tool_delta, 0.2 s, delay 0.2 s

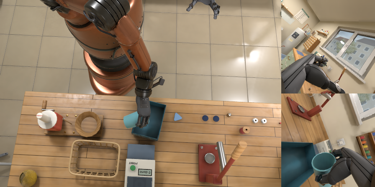R 8 993 184, -25 93 -26, 17 -23 -96, 56, tips 13 6 104, 17 75 105, 3 74 105, -11 70 102. L 232 780 543, -29 -14 -95, -95 17 27, 81, tips 13 10 103, 18 -89 104, 3 -89 105, -11 -90 102. Camera 1121, 1 96 28, 100 -1 0

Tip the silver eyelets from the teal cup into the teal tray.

R513499503498467486485t501520498i500487500m500494499r500498500 L500500500
